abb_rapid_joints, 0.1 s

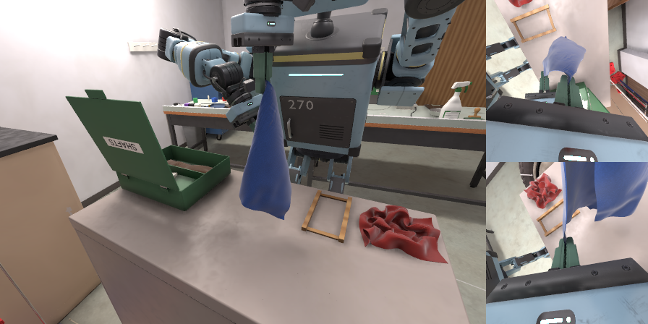R joints 142 44 -118 126 107 -34 5, 416 -58 202, 9 61 -79, 93 -34 -16, 2. L joints 148 2 -101 67 123 -94 123, 511 -26 358, 2 -1 -100, 86 -50 2, 2. Torso joints 418. Base. Camera 943 169 420, -78 -45 -44, -48 88 -5
T_ROB_R: MoveAbsJ [142.5,43.6,-118.2,126.0,107.4,-34.3,4.9], vmax, fine, tool0;
T_ROB_R: g_MoveTo 1.9;
T_ROB_L: MoveAbsJ [147.6,2.4,-100.7,66.8,122.5,-93.7,122.6], vmax, fine, tool0;
T_ROB_L: g_MoveTo 1.9;
Set_torso [418.3];
Set_base [0.0,0.0,0.0];

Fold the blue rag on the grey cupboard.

T_ROB_R: MoveAbsJ [147.1,42.5,-120.2,128.3,105.2,-35.8,16.3], vmax, fine, tool0;
T_ROB_R: g_MoveTo 0.4;
T_ROB_L: MoveAbsJ [146.5,1.0,-100.8,63.4,123.2,-93.2,125.5], vmax, fine, tool0;
T_ROB_L: g_MoveTo 2.1;
Set_base [0.0,-0.2,0.0];
